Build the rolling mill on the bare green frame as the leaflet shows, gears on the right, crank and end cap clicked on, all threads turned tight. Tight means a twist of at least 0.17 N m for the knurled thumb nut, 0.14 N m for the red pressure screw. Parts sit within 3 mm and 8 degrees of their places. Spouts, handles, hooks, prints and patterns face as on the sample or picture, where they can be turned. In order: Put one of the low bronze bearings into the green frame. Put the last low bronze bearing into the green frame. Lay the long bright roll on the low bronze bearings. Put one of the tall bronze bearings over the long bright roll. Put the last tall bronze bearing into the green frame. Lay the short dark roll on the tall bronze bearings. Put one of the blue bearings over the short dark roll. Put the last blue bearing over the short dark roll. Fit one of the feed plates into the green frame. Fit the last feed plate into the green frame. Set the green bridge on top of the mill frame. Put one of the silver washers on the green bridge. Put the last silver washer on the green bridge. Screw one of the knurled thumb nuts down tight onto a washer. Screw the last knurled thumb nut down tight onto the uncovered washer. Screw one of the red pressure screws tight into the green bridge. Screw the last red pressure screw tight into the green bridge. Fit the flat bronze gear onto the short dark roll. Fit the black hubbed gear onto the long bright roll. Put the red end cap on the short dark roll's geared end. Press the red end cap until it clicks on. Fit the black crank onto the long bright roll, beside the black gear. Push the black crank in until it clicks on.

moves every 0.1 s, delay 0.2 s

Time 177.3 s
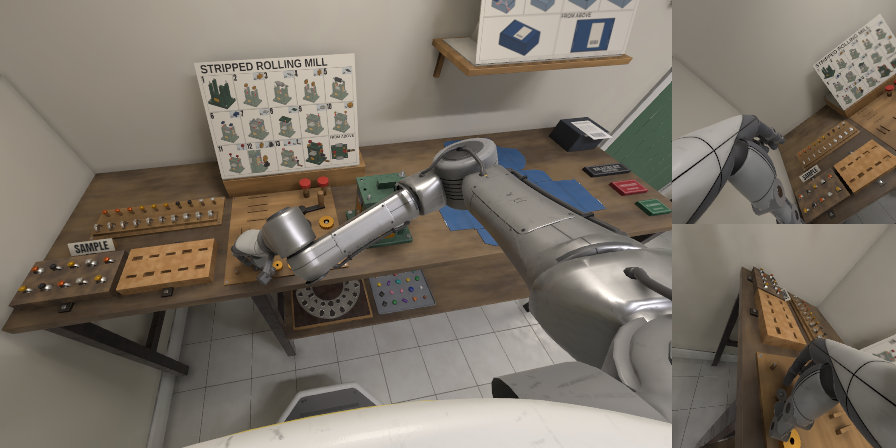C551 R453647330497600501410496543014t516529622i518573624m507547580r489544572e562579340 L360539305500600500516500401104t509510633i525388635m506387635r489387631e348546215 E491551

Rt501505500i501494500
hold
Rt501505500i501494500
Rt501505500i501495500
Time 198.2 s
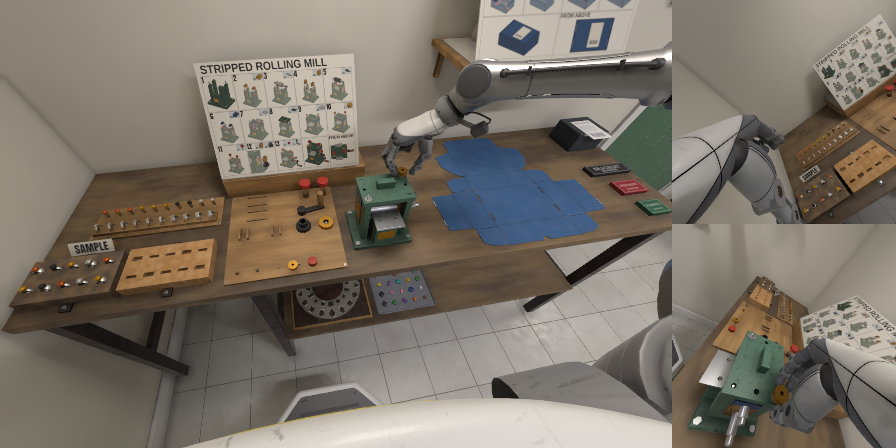C551 R544607378501600501400500507027t515529634i526572636m507572636r489544569e626529315 L360539305500600500516500401104t509510633i525388635m506387635r489387631e347546215 E491551

R500500499499442499500t500502500i500498500m500498500r500499501e457519535
R500500498499442499500t501505500i500495500m500495500
R500500498499442499500t501505500i500495500m500495500
R501500499500442498500t501505500i500494500m500495500e453510526
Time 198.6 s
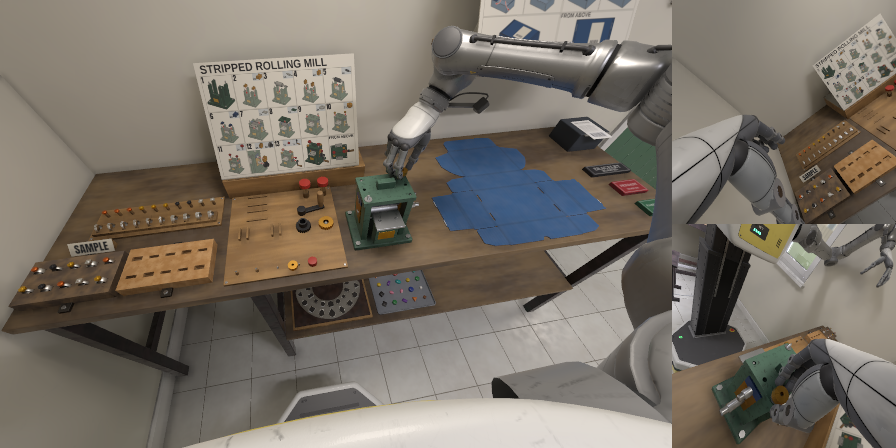C551 R544607377499600501425500434025t515530634i526571636m507571636r489543571e614538327 L360539305500600500516500401104t509510633i525388635m506387635r489387631e347546214 E491551

R501499499500450498500t500501500i500498500m501500500
R502499498500487498500t501509497i499494498m500498498r500500499e487500506
R503500499500528498500t502518494i498490496m500493496r500500497
R504500499500552499500t502524492i497488496m499490496r500500497e533495483
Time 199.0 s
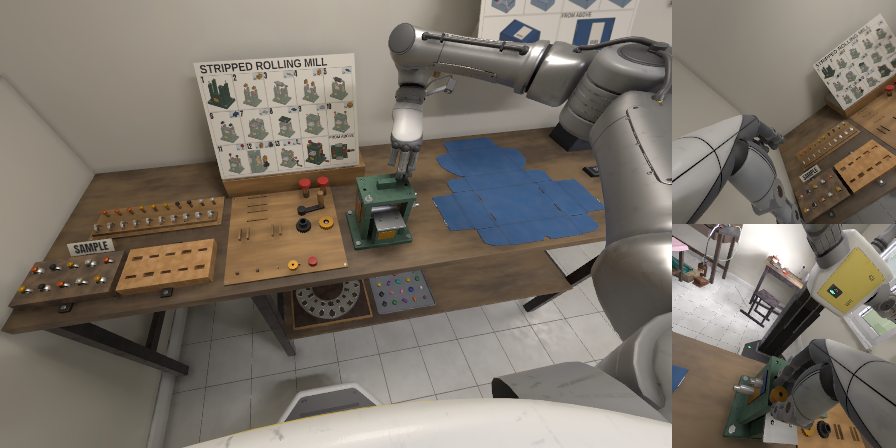C551 R544606377498600500487500401019t515532635i527568636m507567636r489543571e598542337 L360539304500600500516500401104t509510633i525388635m506387635r489387631e348546214 E491551

R504499498500557499500t502523492r500500497e539492478
R503499498500558500500t502523492i498488496r500500497e543490472
R503499498500558500500t502523492i498487496r500500497
R503499498500559500500t502523492r500500497e539481466
